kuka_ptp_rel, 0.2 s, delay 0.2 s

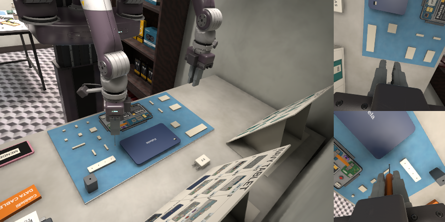R joints -8 45 30 78 0 26 -53, 498 -126 117, 1 -1 -100, 88 -48 1, 16. L joints 0 28 38 71 -1 42 -90, 514 201 217, 0 0 -100, -100 1 0, 14. Torso joints 872. Base. Camera 932 -361 578, -55 58 -60, 64 75 14

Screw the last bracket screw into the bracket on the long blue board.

R: PTP_REL {A1 -2.93, A2 -2.38, A3 1.75, A4 3.13, A5 1.29, A6 -2.55, A7 -20.95}
R: GRIP(9.0)
